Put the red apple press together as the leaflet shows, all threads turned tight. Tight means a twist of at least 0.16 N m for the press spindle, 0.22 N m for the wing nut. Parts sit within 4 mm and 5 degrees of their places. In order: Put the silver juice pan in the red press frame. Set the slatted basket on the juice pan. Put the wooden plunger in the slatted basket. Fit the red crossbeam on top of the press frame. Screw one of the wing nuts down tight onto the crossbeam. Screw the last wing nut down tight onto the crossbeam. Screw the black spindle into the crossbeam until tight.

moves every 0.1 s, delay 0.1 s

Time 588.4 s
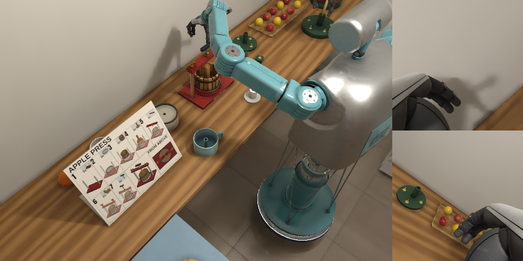C553 R651721602500600500441500581071t515504624i521589625m504589625e735690567 L505730563501600499576499435076t514500624i521410625m504410625e529689474

L516500473500498500500
L502501469t501501500e487496470
L490501470500499500500
L479501478500499500500t499502500
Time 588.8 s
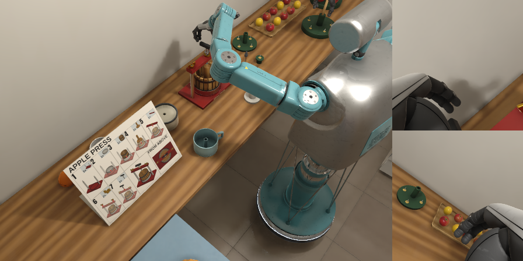C553 R651721602500600500441500581071t515504624i521589625m504589625e735690567 L509730552500600500577500437074t518498624i521410625m504410625e525687464

L471501488499498499500t498501500
L469501502t497500500
L473501515500499500500t496499500
L483501525
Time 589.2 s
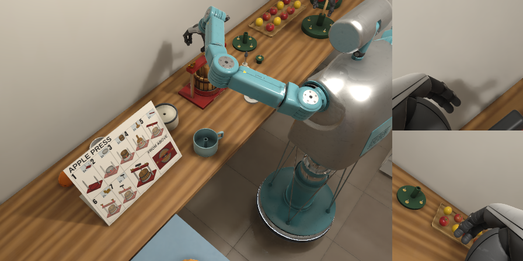C553 R651721602500600500441500581071t515504624i521589625m504589625e735690567 L498731548501600499579499439077t517501624i521410625m504410625e523688460

L494500530500499501500
L508500529500498501500t499497500
L520500524t501497500e513496522
L528500512501498500500t502497500e507493509
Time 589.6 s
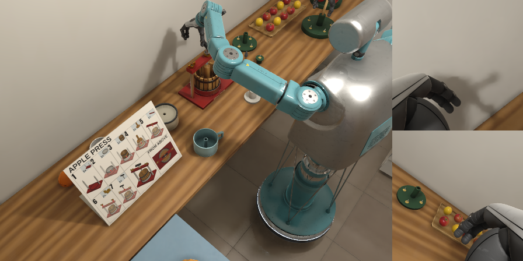C553 R651721602500600500441500581071t515504624i521589625m504589625e735690567 L497731560500600499580499440075t511500624i521410625m504410625e528689472

L531500500t504499500
L527501486500499500500
L518501475500499500500t503502500
L506501469500498500500
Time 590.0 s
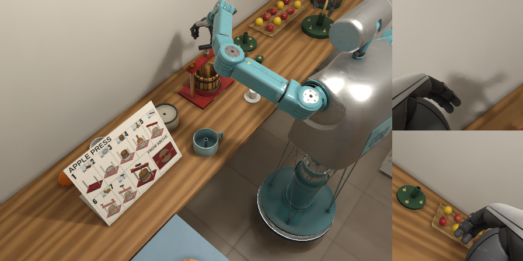C553 R651721602500600500441500581071t515504624i521589625m504589625e735689567 L509731559500600500581500441071t515496624i521410625m504410625e529687472

L493500469t500503500
L481500476499499499500t499503500
L473501485499499499500t498503500
L469501499500498500500t498502500e500500500
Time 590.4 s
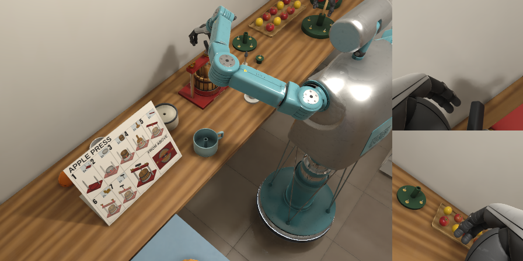C553 R651721602500600500441500581071t515504624i521589625m504589625e735689567 L505731547500600500582500443074t517499624i521410625m504410625e524687460

L471501511t497501500
L480500522500499500500t497499500
L491501529500499500500t498497500
L505500530500499501500
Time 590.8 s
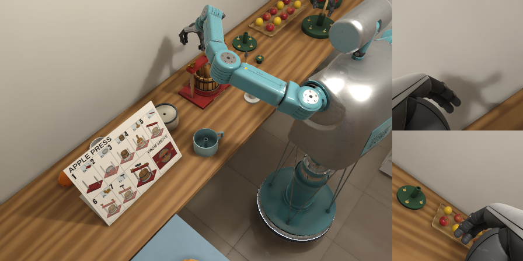C553 R651721602500600500441500581071t515504624i521589625m504589625e735690567 L495731552501600500583499445078t514502624i521410625m504410625e525688464

L517500526500498501500t501496501
L526500516t503497501
L531500504
L529500489500498500500t504500500
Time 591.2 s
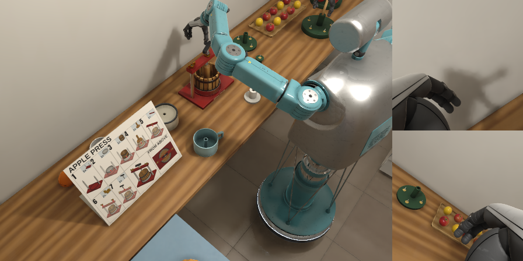C553 R651721602500600500441500581071t515504624i521589625m504589625e735690567 L502732561500600500584500446072t513496625i521410625m504410625e530689475

L522500477t503502500e490492480
L509501470e487493473
L497501468500499499500t500504499
L484501474500498499500
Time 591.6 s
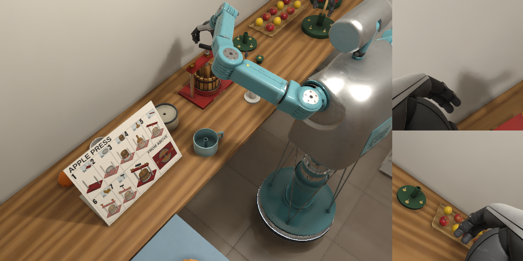C553 R651721602500600500441500581071t515504624i521589625m504589625e735690567 L509732552500600500585500448072t518496625i521410625m504410625e527686467

L474500482t498503499
L469501495499499500500t497502499
L470501508499499500500t496501500
L478501520500498500500
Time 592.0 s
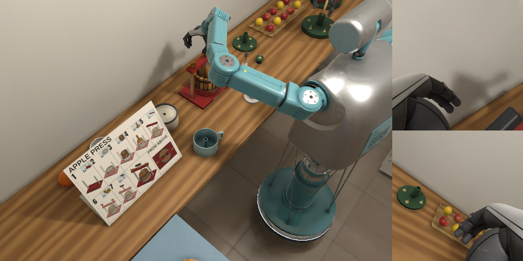C553 R651721602500600500441500581071t515504624i521589625m504589625e735690567 L499732546501600499587499450077t517501624i521410625m504410625e523687460

L487500528t497498500
L501500530500499501500t499496501
L514501528500499501500t501495501e516498528
L525500519t503496501e511496516
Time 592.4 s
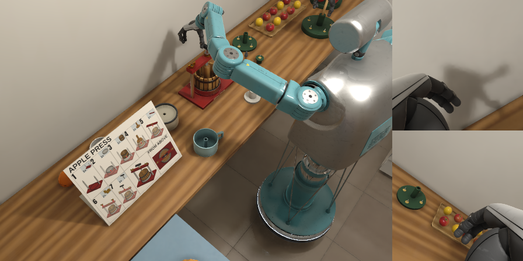C553 R651721602500600500441500581071t515504624i521589625m504589625e735690567 L495732557501600499588499452076t511501624i521410625m504410625e528689472

L530500507501498500500t504498501e504495504
L530500492t504500500e496492490
L524500480500498500500t504502500e491492482
L513501472
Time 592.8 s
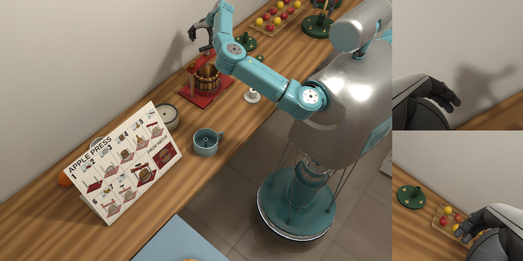C553 R651721602500600500441500581071t515504624i521589625m504589625e735690567 L507732559500600500589500453071t515495625i521410625m504410625e530687474

L500501469500498500500t501504499
L486500472t499504499
L481500478
L495500491t497503500
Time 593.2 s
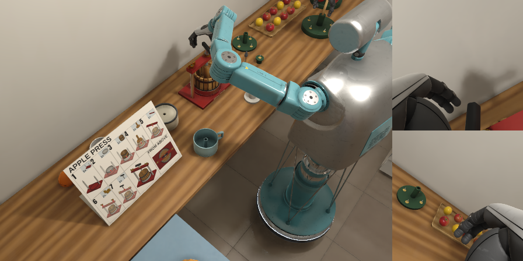C553 R651721602500600500441500581071t515504624i521589625m504589625e735690567 L506733547500600500590500456074t518499624i521410625m504410625e525686463

L513499503499499500500t496501500
L519498507t498499500
L514498505t499496500
L506500502
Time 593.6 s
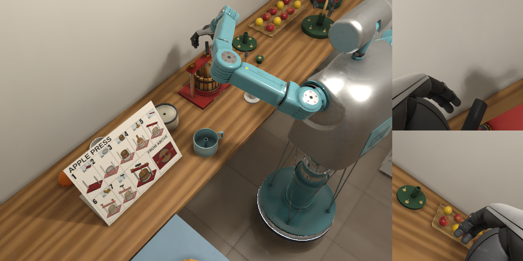C553 R651721602500600500441500581071t515504624i521589625m504589625e735690567 L510732547500600500590500456075t515500624i521410625m504410625e525686463

hold
hold
L500500500
hold
L500500499500501500500t500493500i500507500m500506500
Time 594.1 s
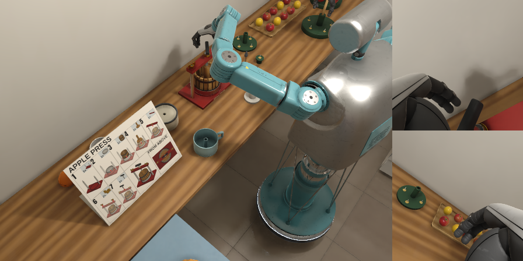C553 R651721602500600500441500581071t515504624i521589625m504589625e735690567 L511732547500600499590500456073t515497624i521410625m504410625e525686463

L500501500500502500500t500488500i500513500m500511500
L500501500500504500500t500487500i500513500m500512500
L500501500500505500500t500488500i500513500m500512500
L500500500500510500500t500490500i500512500m500512500
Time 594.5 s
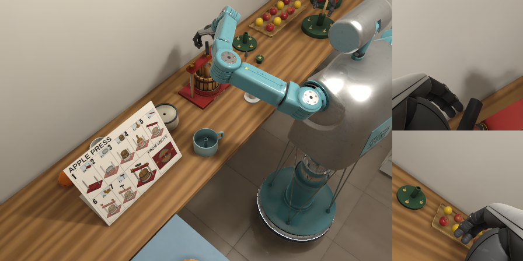C553 R651721602500600500441500581071t515504624i521589625m504589625e735690567 L511732547500600499588500453049t515486624i521422625m504421625e525686463

L500500500500519500500t500491500i500510500m500511500e495500487
L500500501501525499500t500492500i500504500m500505500
L499499500501527499500t500498500i500499500m500504500
L500500501500526500500t500501500i500501500m501500500
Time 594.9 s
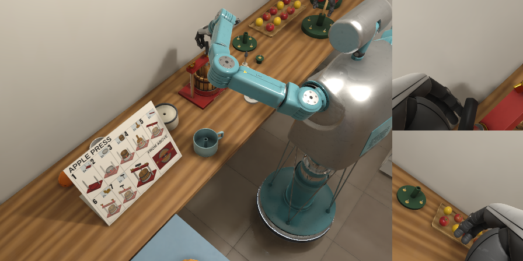C553 R651721602500600500441500581071t515504624i521589625m504589625e735690567 L511732547500600500571500430029t515476624i521432625m504432625e523687458

L500500501500522500500t501490497i500509498m500504499
L500500501500520500500t501479494i500516496m500506498
L500500501500519500500t500484496i500512497m500505498
L500499500500519500500t500485496i500512497
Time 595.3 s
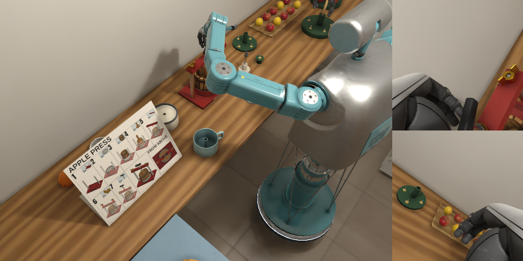C553 R651721602500600500441500581071t515504624i521589625m504589625e735690567 L510732548500600500545500411023t517473624i521433625m504437624e521690454

L500499501500519500500t499484495i499514496m500503499
L501500501500517500500
L501500501500512500500t498484496i500514496m500502500
L500500501500509499500t497487497i501512497m500500501e500498501
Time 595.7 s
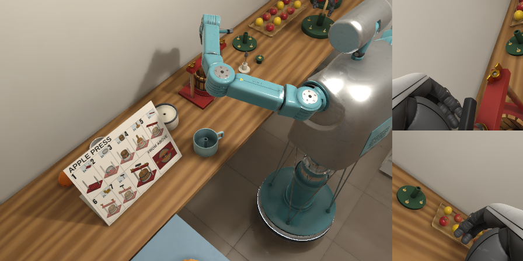C553 R651721602500600500441500581071t515504624i521589625m504589625e735690567 L510732548500600500523500403021t518473624i520433625m504440623e520693453

L501500501500507499500t496489497i501511497m500499501
L501500500500507500500t495491498i501509498m500498501
L501500500500507500500t495494499i501507499m500497501
L501500500500507500500t494496499i501506499
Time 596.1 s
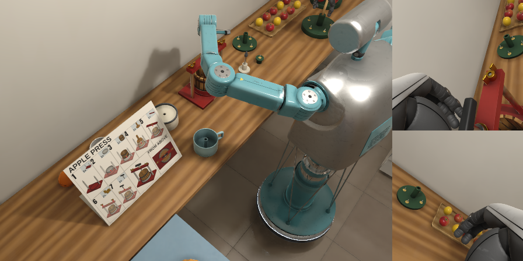C553 R651721602500600500441500581071t515504624i521589625m504589625e735690567 L510732548500600500513500401023t518474624i520433625m504439624e520692453

L500500500500498500500
L500500500500496500500
hold
hold
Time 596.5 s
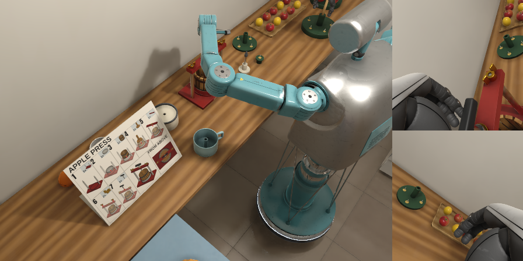C553 R651721602500600500441500581071t515504624i521589625m504589625e735690567 L510732548500600500514500401025t518475624i521433626m504437624e520693453

hold
Lt497497499i500504499
L500499500t499499500i500501500
Lt500501500i500499500m500499500
L500497500t500502500i500498500m500498500
L501491499t499502500i500498500m500497500
L502482498t499503500i500497500m500497500
L507474489500499500500t499506500i500493500m500491501
L514469479500496500500t499511500i500489500m500486501
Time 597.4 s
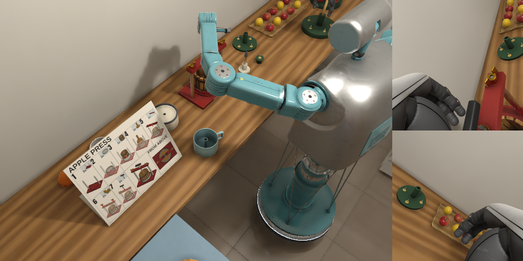C553 R651721602500600500441500581071t515504624i521589625m504589625e735690567 L511729548500600500514500401031t517477624i521430626m504434624e521691453

L520475467500494500500t498515500i500486499m500482500
L525484460500494500500t499514500i500487499m500484500e497492462
L527493457500494500500t499509500e498495461
L526497459499494500500e499499464
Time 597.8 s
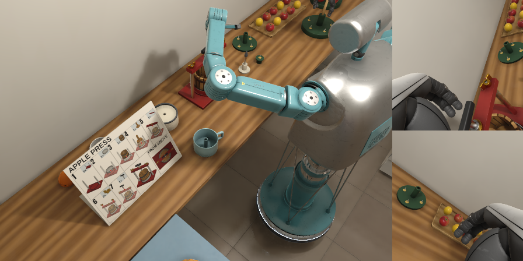C553 R651721602500600500441500581071t515504624i521589625m504589625e735690567 L519718536500600501521501402061t516492625i521415625m504416625e520687441

L521499468499495499500e500501473
L514500478499497499500
L507500489
L502499496500499500500
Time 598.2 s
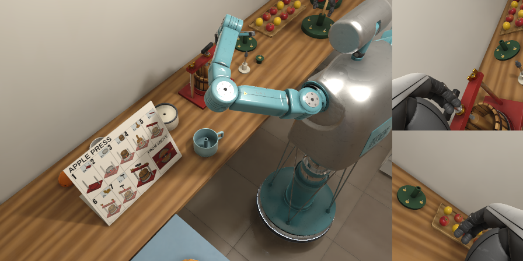C553 R651721602500600500441500581071t515504624i521589625m504589625e735690567 L528717522500600500527500404070t515496624i521411625m504411625e520687429

L500500500
hold
hold
hold
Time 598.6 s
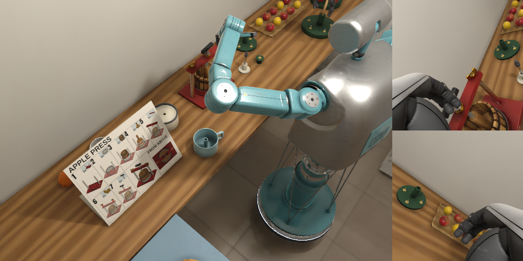C553 R651721602500600500441500581071t515504624i521589625m504589625e735690567 L529717521500600500528500404070t515496624i521411625m504411625e520687429

hold
hold
hold
hold
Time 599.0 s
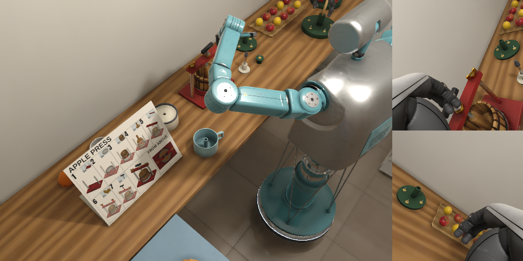C553 R651721602500600500441500581071t515504624i521589625m504589625e735690567 L529717521500600500528500404070t515496624i521411625m504411625e520687429

hold
hold
hold
hold
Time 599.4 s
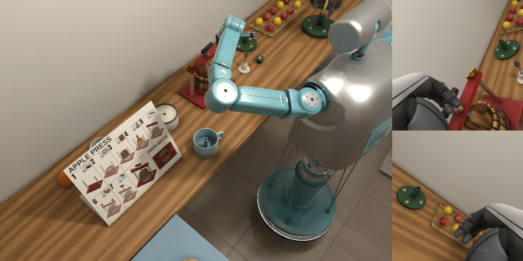C553 R651721602500600500441500581071t515504624i521589625m504589625e735690567 L529717521500600500528500404070t515496624i521411625m504411625e520687429

done
